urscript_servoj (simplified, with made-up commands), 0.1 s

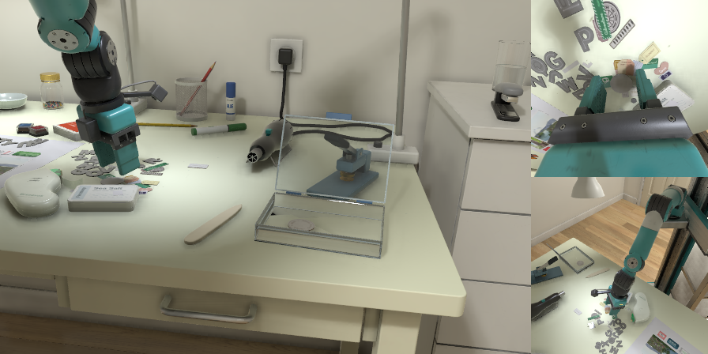R joints -55 70 69 9 32 38, 603 370 777, 20 4 -98, 21 -98 0, 48. Torso joints 685. Camera 281 -455 1076, 58 74 -35, 79 -61 3
servoj([-0.9647, 1.2195, 1.2103, 0.1653, 0.5544, 0.6571])
rq_move(125)
set_torso([0.685])

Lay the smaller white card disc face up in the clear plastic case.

servoj([-0.9639, 1.2362, 1.1955, 0.1645, 0.5524, 0.6569])
